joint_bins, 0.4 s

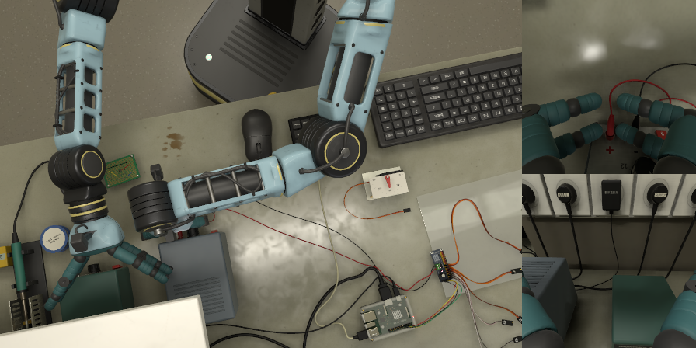R joints 67 -13 -47 36 67 -21 60, 721 170 153, 67 71 -22, 73 -68 1, 112, tips 19 -95 113, 19 94 113, -19 94 113, -19 -97 110. L joints 66 27 -61 76 60 -100 -2, 569 168 17, 6 4 -100, -74 68 -2, 13, tips 19 15 109, 19 -15 109, -19 -15 109, -19 15 109. Torso joints 534. Camera 494 322 1003, -10 -7 -99, -56 83 0

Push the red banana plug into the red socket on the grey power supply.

129 135 128 145 108 119 154 255 128 128 128 128 128 128 128 128 128 128 128 128 128 131 129 145 128 119 140 30 128 128 128 128 128 128 128 128 128 128 128 128 128
